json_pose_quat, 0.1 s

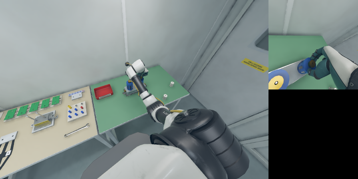R 522 -435 145, 1 2 -100, 50 -87 -1, 32, tips 15 23 124, 24 71 126, 7 70 125, -10 40 65, -21 40 59. Base. Head -34 50. Camera 55 -47 701, 53 -36 -77, -56 -83 0
{"arm": {"position": [0.522, -0.435, 0.145], "rotation": [0.006, -0.966, -0.258, -0.007], "gripper": 0.032, "thumb": [0.015, 0.023, 0.124], "index": [0.024, 0.071, 0.126], "middle": [0.007, 0.070, 0.125], "ring": [-0.010, 0.040, 0.065], "little": [-0.021, 0.040, 0.059]}, "base": [0.000, 0.000, 0.000], "head": [-0.597, 0.874]}

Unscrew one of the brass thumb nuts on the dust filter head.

{"arm": {"position": [0.523, -0.435, 0.144], "rotation": [0.002, -1.000, 0.001, 0.001], "middle": [0.007, 0.071, 0.125], "ring": [-0.010, 0.040, 0.066], "little": [-0.021, 0.039, 0.060]}}
